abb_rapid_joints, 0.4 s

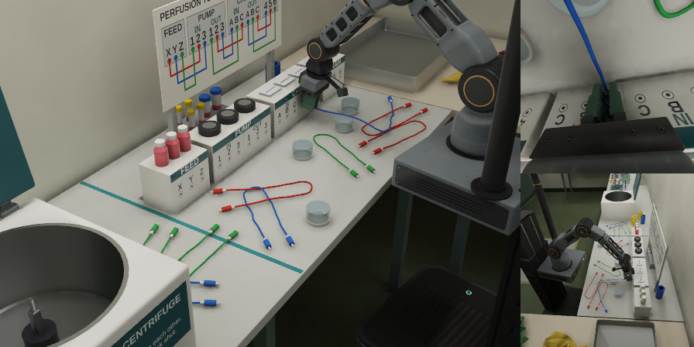R joints -2 45 94 4 30 -12, 592 21 53, 19 4 -98, -18 98 0, 10. Torso joints 464. Base. Camera -543 1386 903, 60 -60 -53, -72 -70 -2
MoveAbsJ [-1.6,44.7,93.8,3.6,30.3,-11.9], vmax, fine, tool0;
g_MoveTo 10.5;
Set_torso [464.4];
Set_base [0.0,0.0,0.0];

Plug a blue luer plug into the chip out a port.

MoveAbsJ [1.3,37.7,100.3,3.1,30.8,-10.5], vmax, fine, tool0;
g_MoveTo 26.5;
Set_base [-0.3,0.0,0.0];
